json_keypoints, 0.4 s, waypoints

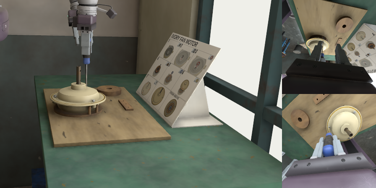R 403 73 1022, 0 1 -100, -34 -94 -1, 27. L 418 233 1029, 8 -44 -89, 100 0 9, 42. Base. Camera 199 -1208 1238, 29 92 -27, 96 -29 6
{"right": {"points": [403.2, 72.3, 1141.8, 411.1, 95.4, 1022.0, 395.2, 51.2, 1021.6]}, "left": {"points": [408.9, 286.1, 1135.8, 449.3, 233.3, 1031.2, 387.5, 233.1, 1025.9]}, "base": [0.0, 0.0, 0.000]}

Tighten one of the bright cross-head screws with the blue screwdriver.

{"right": {"points": [404.6, 72.3, 1139.9, 414.3, 76.9, 1020.0, 396.1, 68.6, 1019.9]}, "left": {"points": [408.6, 286.0, 1136.0, 449.0, 233.2, 1031.4, 387.2, 233.0, 1026.0]}}
